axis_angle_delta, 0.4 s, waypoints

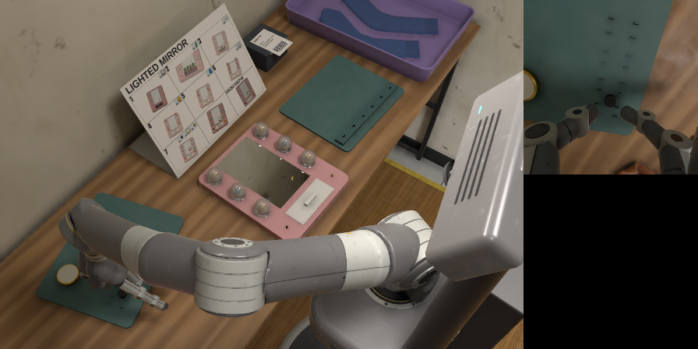R 558 351 63, 0 0 -100, -87 -49 0, 28, tips 0 -28 176, 30 122 159, 0 23 178, -30 119 162. Base. Camera -56 546 1270, 38 -44 -81, -76 -65 0

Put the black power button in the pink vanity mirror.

position: 0.0 0.0 -2.9; rotation: 0.60 -0.80 -0.01 0.4; gripper: 1.9; thumb: 0.0 0.5 0.0; index: 0.0 0.3 -0.3; middle: 0.0 -0.4 0.0; ring: 0.0 0.5 -0.5
base: 0.0 0.0 0.0
